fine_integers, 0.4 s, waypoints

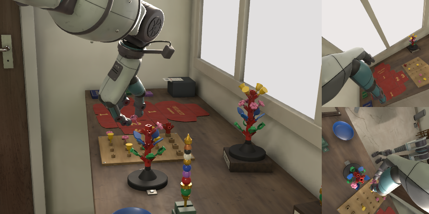R 645 -221 163, 38 46 -81, -85 -17 -50, 6, tips 22 39 153, 24 75 155, 9 56 79. L 611 251 537, 0 0 -100, -100 0 0, 119, tips 22 14 152, 30 -130 154, 6 -130 154. Camera 481 -1182 463, 23 93 -27, 97 -24 2
64519,-22053,16289,-20179,14889,-453,554,2221,3921,15313,2430,7458,15489,885,5572,7884,61056,25100,53719,22201,-22194,37,11900,2152,1363,15191,2990,-12960,15360,581,-13011,15448

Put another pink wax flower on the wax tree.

63741,-25101,17324,-18011,16681,-2019,0,2351,4919,15073,2574,6494,15172,885,5585,7891,61065,25099,53709,22211,-22199,21,11900,2152,1363,15191,2990,-12960,15360,581,-13011,15448
